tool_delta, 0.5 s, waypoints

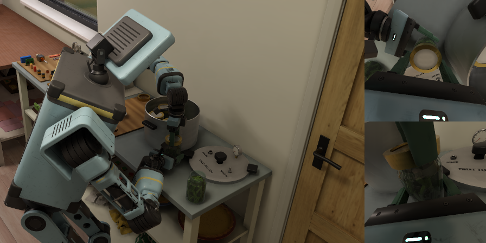R 37 1040 1536, 51 20 83, 85 1 -53, 75. L 36 957 1526, 1 100 0, 25 0 97, 73. Base. Camera 1082, 4 49 87, 100 -7 0

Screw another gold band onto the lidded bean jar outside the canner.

R500500500500500500495 L499500503500500535510 B500500500
